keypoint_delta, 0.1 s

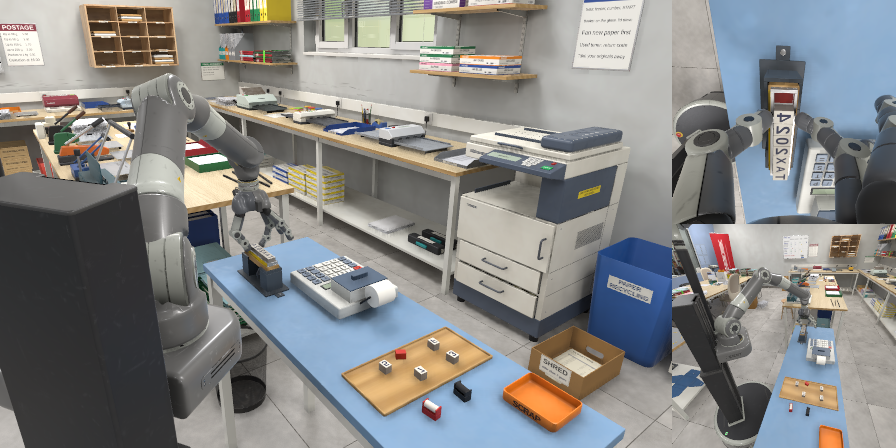R -250 580 1335, 3 100 3, 82 -4 57, 26, tips 0 -26 176, 30 109 169, 0 23 178, -30 108 169. Base. Camera 694, 0 36 93, 100 0 0

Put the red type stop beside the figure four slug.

R505478498497499497504499502t500498500i500504497m500501500r500504497 B500500500
